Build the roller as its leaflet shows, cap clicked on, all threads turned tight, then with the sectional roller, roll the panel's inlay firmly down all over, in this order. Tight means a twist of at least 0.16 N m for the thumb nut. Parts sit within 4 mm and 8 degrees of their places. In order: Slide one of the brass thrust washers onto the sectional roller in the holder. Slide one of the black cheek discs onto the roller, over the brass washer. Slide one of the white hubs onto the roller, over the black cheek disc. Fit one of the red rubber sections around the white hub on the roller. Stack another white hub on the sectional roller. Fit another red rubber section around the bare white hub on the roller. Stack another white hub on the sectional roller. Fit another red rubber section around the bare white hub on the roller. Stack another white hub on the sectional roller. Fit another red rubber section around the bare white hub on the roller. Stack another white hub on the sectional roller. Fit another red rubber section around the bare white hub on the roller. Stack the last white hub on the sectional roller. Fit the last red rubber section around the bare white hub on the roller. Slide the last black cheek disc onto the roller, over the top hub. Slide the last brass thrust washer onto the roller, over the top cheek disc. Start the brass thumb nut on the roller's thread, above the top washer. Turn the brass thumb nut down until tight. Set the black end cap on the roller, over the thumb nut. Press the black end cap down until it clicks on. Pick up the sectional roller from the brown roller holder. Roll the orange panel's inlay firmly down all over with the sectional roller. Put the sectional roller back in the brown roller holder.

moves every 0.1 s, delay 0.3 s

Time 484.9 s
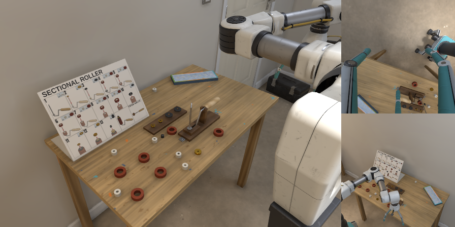C537 R637628484500600500423500436175t500404700i583548700m417548700e553568445

R500499498
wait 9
B501497503
B504488512
B508475525
B513463538
R504502504 B517453548
B520445556
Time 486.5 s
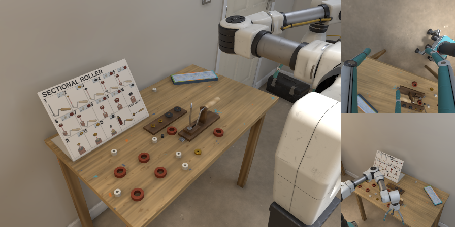C537 R635627485500600500424500435175t500404700i583548700m417548700e553568447

B522440561
B523439564
B524440564
B523442561
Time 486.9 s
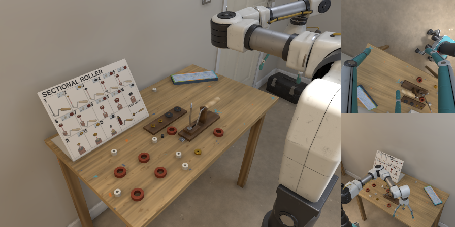C537 R625627509500600500433500426175t500404700i583548700m417548700e549568460

B520447556
B517455548
B513464538
B509475526
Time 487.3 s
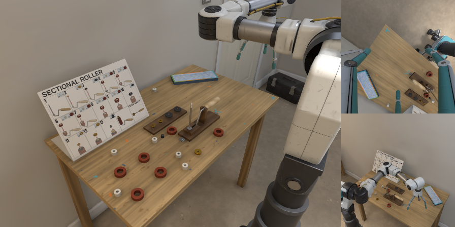C537 R608628537500600499446499416175t500404700i583548700m417548700e538568476

B504488513
hold
hold
hold
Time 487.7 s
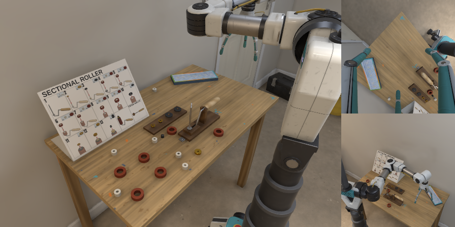C537 R590628555500600499457500410175t500404700i583548700m417548700e529568484

hold
hold
hold
hold
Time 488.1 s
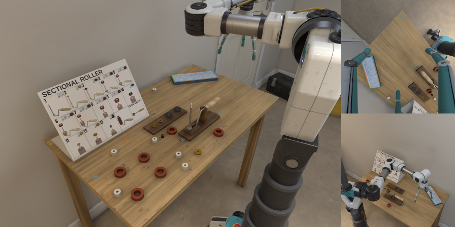C537 R587627555500600500458500409175t500404700i583548700m417548700e528568483

hold
hold
hold
hold
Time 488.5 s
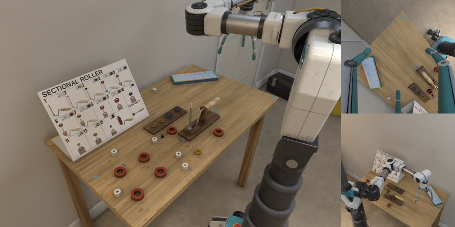C537 R588627556500600500458500409175t500404700i583548700m417548700e529568485

Re502502504
Re502504505
R501498499e501506505
R501497499e501507506
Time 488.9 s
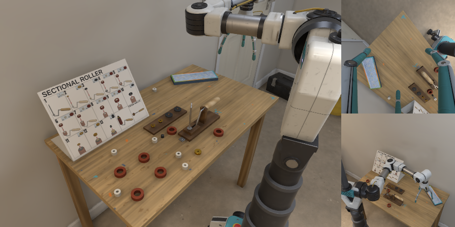C537 R588627556500600500458500409175t500404700i583548700m417548700e529568485

Re501508506
Re501510507
Re501511508
Re500512508
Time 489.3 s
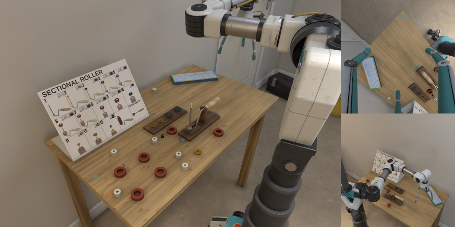C537 R588627556500600500458500409175t500404700i583548700m417548700e529569486

Re500512508
Re500513508
Re500512508
Re500513509
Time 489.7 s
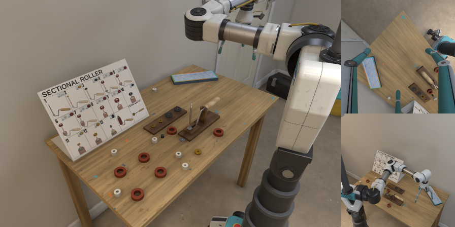C537 R588627556500600500458500409175t500404700i583548700m417548700e528573487

Re500513509
Re500513509
Re500511509
R501499498e500510508
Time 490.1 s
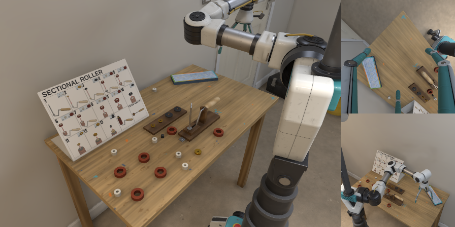C537 R588627556500600500458500409175t500404700i583548700m417548700e528577489

Re500509507
Re500508506
R501500498
Re501504505
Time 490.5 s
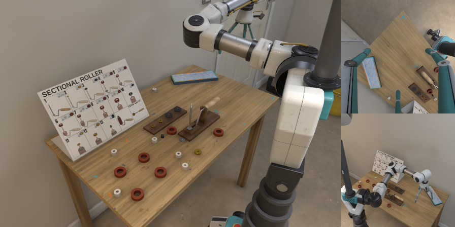C537 R588627556500600500458500409175t500404700i583548700m417548700e527580491

hold
hold
hold
hold
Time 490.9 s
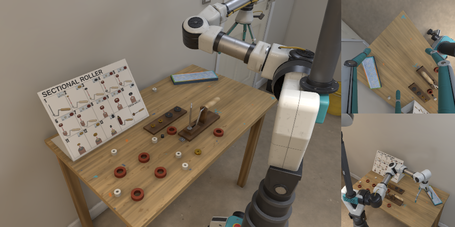C537 R588627556500600500458500409175t500404700i583548700m417548700e527582492

hold
R502498498499501499500
R505496496498503498500
R511492494495506495500e505496507
R517488491492509493500e507492509
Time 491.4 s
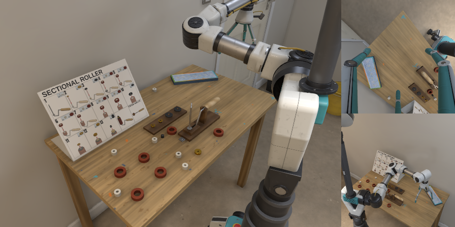C537 R588627556500600500458500409175t500404700i583548700m417548700e527582492

R523483489490512490500e510488512
R530478485488515487500e512486514
R536471482487519483500e512486514
R542463479486522479500e516485518
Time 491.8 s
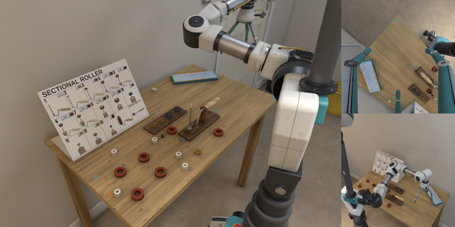C537 R590626555503600496454498411175t500404700i583548700m417548700e528581493

R547454476486524475500e518484519
R551444473485526471500e520481520
R553435470486527467500e522478519
R553425467487528463500e523479519
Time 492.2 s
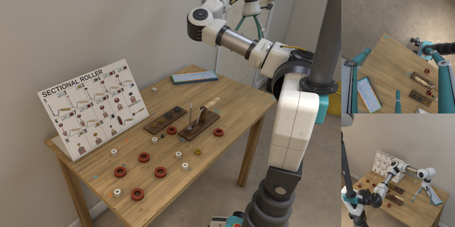C537 R604616548520595477435496424175t500404700i583548700m417548700e532575498

R551417466488529460500e525480519
R547409466489529458500e527482520
R541404466490528456500e528481519
R534401468490526455500e528483518
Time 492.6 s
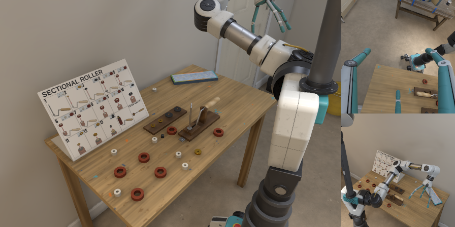C537 R623594537541578453415513449175t500404700i583548700m417548700e539567503

R526402470491523455500e527485517
R518404473492521456500e527488517
R510410477493518458500e525488514
R504417481493516460500e524491514
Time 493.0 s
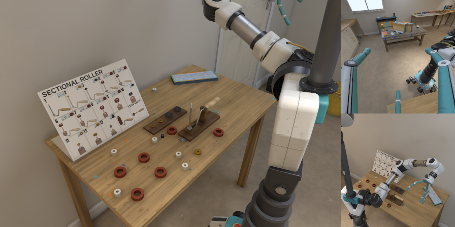C537 R639560525553547429419552474175t500404700i583548700m417548700e548559509

R499426485493514464500e522493512
R496437488494511469500e520495512
R494449491495509474500e516498509
R494461493495506480500e512500508
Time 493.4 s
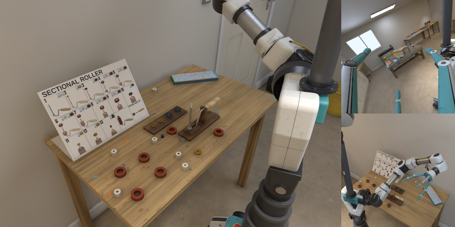C537 R643530517551518416445582484175t500404700i583548700m417548700e556554512

R495474495496504486500e509501507
R497485497e506501505
R499493497499501497500
hold
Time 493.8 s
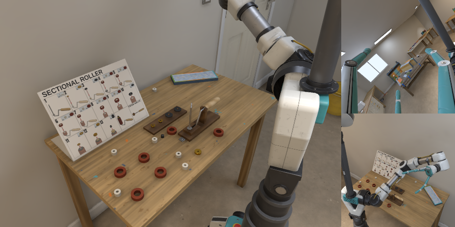C537 R641506513541494409479596484175t500404700i583548700m417548700e561551515

hold
hold
hold
hold
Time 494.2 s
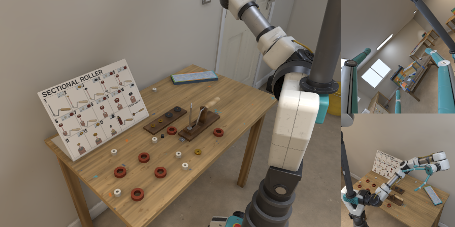C537 R640502512539489408485597482175t500404700i583548700m417548700e562551515

hold
R501499497
R501499496
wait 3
R496498492501503499500t500502500i499499500m501499500e505508509
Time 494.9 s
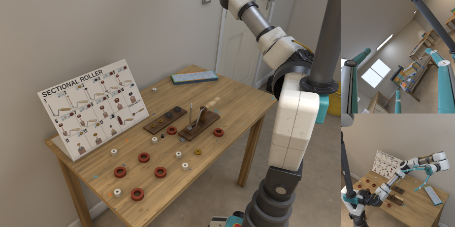C537 R640502512538489408485597482175t500404700i583548700m417548700e562551515

R491497485503507497500t500507500i494497500m506497500e507514513
R484497476504512496500t500512500i490494500m510494500e508524518
R478497469505515495500t500512500i490494500m510494500e511528522
R471498463507517494500t500511500i491495500m510495500e514537526
R465499460508519494500t500511500i490495500m510495500e520538528
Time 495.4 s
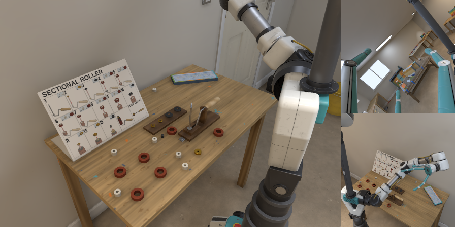C537 R639502511537490408485597483175t500405700i583547700m417547700e562553516

R460502459509520494500t500511500i490495500m510495500e522537526
R457505459510520494500t500511500i491494500m509494500e522533522
R453508459511520494500t500511500i491494500m509494500e522530519
R451511460511520494500t500511500i491494500m509494500e523527518
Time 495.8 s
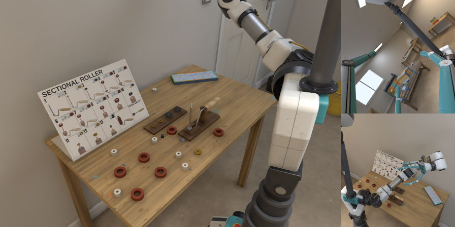C537 R628502498516495401490599494143t500422700i568539700m432539700e565564524

R450514463511519494500t500511500i490495500m510494500e526525517
R449517466512518494500t500511500i490495500m510494500e531523517
R448519469512517495500t500511500i490494500m510494500e530522515
R448521470513517495500t500512500i490494500m510494500e534518514
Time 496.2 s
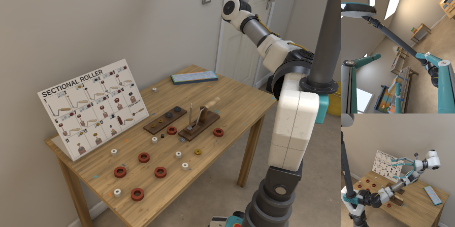C537 R611505485493508401497600508115t500437700i556532700m444532700e572573530

R448524473513516495500t500512500i490494500m510494500e533515512
R446526476513515494500t500510500i490494500m510494500e531513510
R447529478514514495500t500505500i496498500m505498500e529509508
R447530480514514495500t500503500i496498500m504498500e525506506
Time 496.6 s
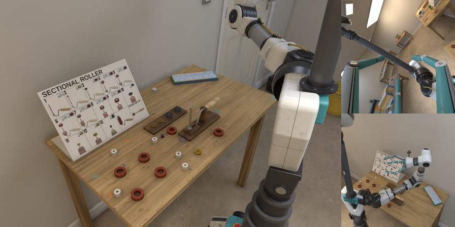C537 R591513474474523406506597522087t500451700i544525700m456525700e582580535

R448532482514513494500t500506499i494496499m506497499
R449534485514512494500t500501500i498499500m502499500e510500502
R449537488515511493500e511500502
R450538490515511493500
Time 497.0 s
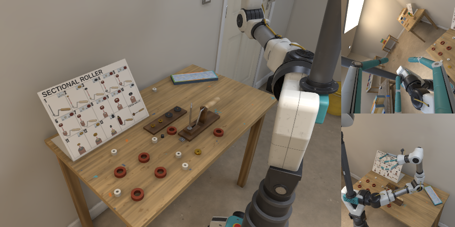C537 R571524468460540417518592536068t500461700i536521700m465520700e591582538

R453540491515510493500e506498501
R453542493515509493500e503497501
R453544496515509492500e501498500
R455545498515508492500
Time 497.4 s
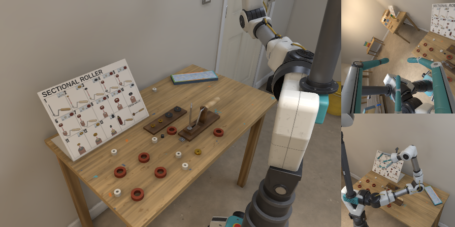C537 R553538464454557432531582548063t500462700i533519700m467519700e593581538

R457547499515507491500
R458549501515506490500
R461551504515506489500
R463552505515505489500
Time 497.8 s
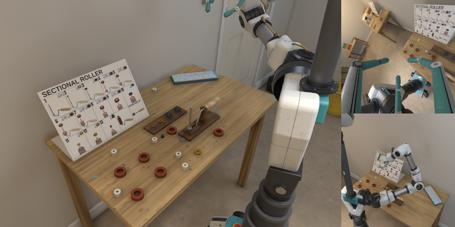C537 R537554464454572448544569558064t500462700i533519700m467519700e591579538

R466553507515505488500
R467554508515504488500
R470556510514503487500
R473557511514502486500
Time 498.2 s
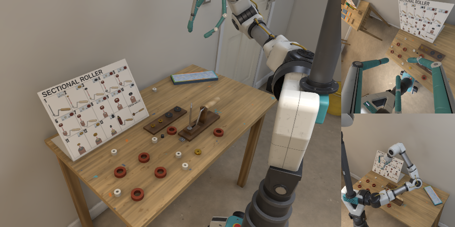C537 R523573467461586465555552565064t500462700i533519700m467519700e583580536

R476558512513501485500e509479500
R479558513513501484500
R484553514511501486500
R489548512509501487500
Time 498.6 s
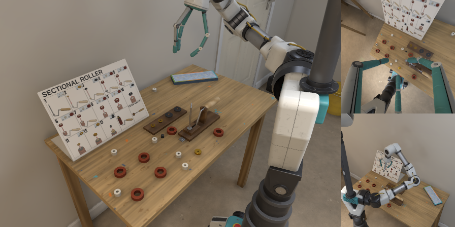C537 R514591471473594480564533570064t500462700i533519700m467519700e574584533

R491535509506500490500
R495524505505500493500
R498513502503500496500
R500508501
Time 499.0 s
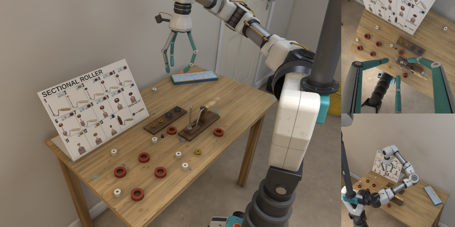C537 R507613477493600495568509572064t500462700i533519700m467519700e573579532

R500503500501500499500
R500501499
hold
R500499498
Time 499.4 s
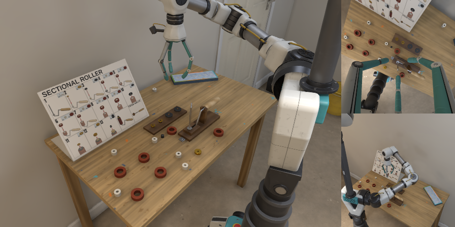C537 R506620479500600500569500573064t500462700i533519700m467519700e570581531

hold
hold
hold
hold
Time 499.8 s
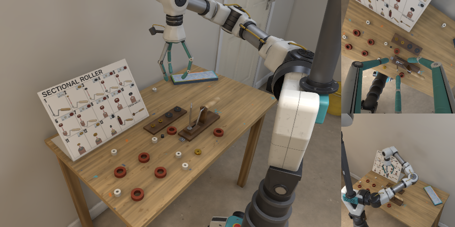C537 R506621479500600500569500573064t500462700i533519700m467519700e570581531

hold
R501499499
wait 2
B498495504
B494484517
R501498500 B490469533
B487458544
B486456545
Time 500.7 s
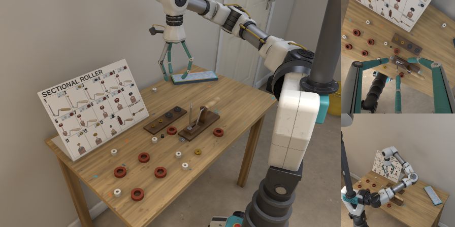C537 R506621479500600500569500573064t500462700i533519700m467519700e570581531

R503500505 B488464537
B494481521
hold
hold
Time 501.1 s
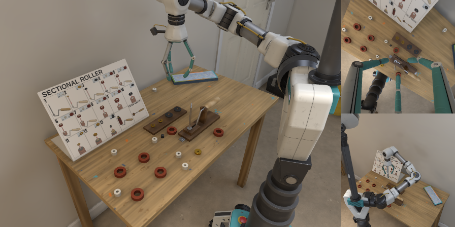C537 R508620480500600500560500580064t500462700i533519700m467519700e567581540

hold
hold
hold
hold
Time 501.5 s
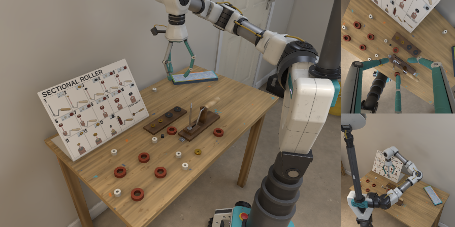C537 R508621481500600500557500582064t500462700i533519700m467519700e562581541

hold
hold
hold
hold
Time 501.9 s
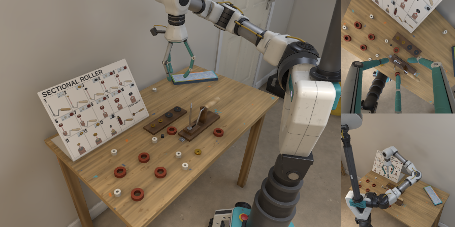C537 R508621481500600500557500582064t500462700i533519700m467519700e563581541

hold
hold
R498509500t500504500i496498500m504498500e506500504
R495520502500499500500t500510500i491495500m508495500e508500505
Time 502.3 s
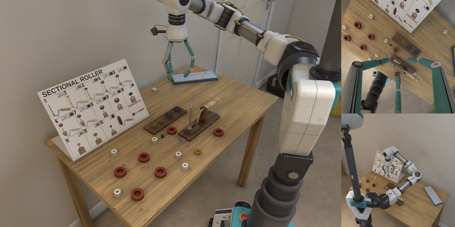C537 R508621481500600500557500582064t500462700i533519700m467519700e564581541

R490534505500496500500t500512500i489494500m511494500e512497507
R487543507500492500500t500502499i498499499m502499499e510505507
R485552509500488500500t500510497i488493496m513493496e506515506
R483559509500485500500t500503500i498498500m502498500
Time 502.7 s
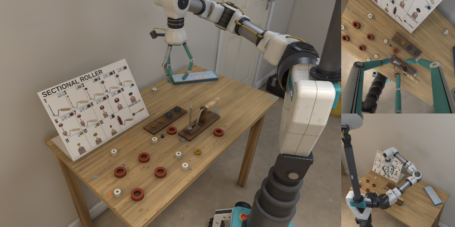C537 R507625482500600500557500582051t500468700i528516700m472516700e564581542

R482563510500484501500t500503501i497498501m503498501
R482563510500483501500t500501501i498499501m502499501
R482563510500483501500t500514496i482490494m518490494
R483561510500483501500t500504499i495497499m505497499
